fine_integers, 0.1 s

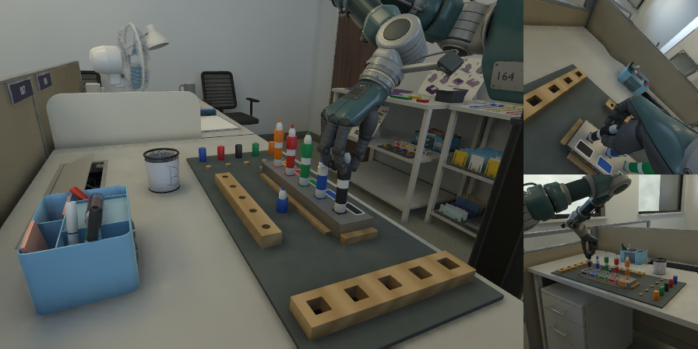R 503 -5 130, 0 0 -100, 99 11 0, 15, tips 15 33 125, 22 63 124, 3 63 123, -10 40 66, -21 39 59. Base. Camera 840 393 304, -38 -85 -36, -92 40 3
50339,-502,13031,20934,23370,39,1549,1486,3262,12546,2207,6289,12418,271,6334,12262,-982,3992,6594,-2123,3870,5940,0,0,0

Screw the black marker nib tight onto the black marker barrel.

50364,-393,12985,25503,18291,18,62,1538,4969,12031,2136,5557,12202,364,5508,11876,-990,4005,6530,-2101,3908,5926,-5,-13,1
